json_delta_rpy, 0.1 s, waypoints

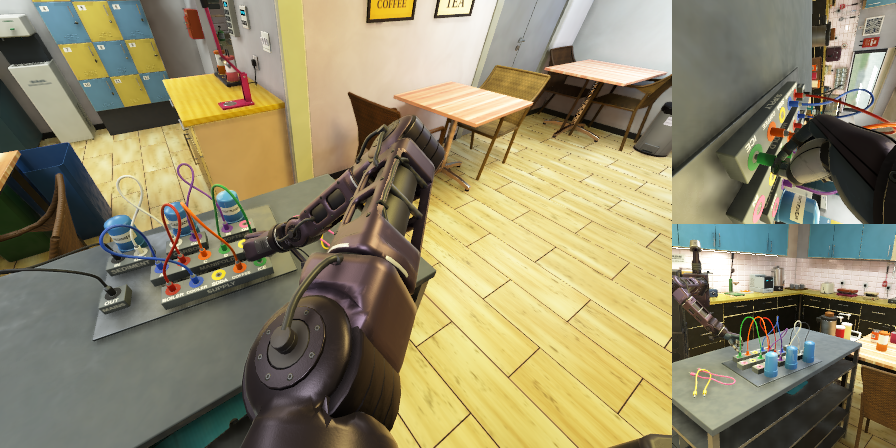R 291 -544 75, 34 -60 -72, 87 49 0, 0, tips 13 34 104, 13 51 105, 6 37 60, -9 33 53, -18 33 48. Base. Head -86 41. Camera 55 -88 594, 5 -75 -66, -100 -7 0

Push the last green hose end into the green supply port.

{"arm": {"position": {"x": -2.6, "y": 1.1, "z": -10.8}, "thumb": {"thumb_x": 1.7, "thumb_y": 14.1, "thumb_z": -6.2}, "index": {"index_x": 3.0, "index_y": -14.8, "index_z": -5.9}, "middle": {"middle_x": 0.0, "middle_y": 0.0, "middle_z": -4.1}, "ring": {"ring_x": 0.0, "ring_y": 0.0, "ring_z": -2.0}, "little": {"little_x": 1.0, "little_y": 0.0, "little_z": -2.0}}, "base": {"forward": -0.3, "left": -0.5, "turn_left": 0.0}, "head": {"pan": 0.6, "tilt": 0.0}}
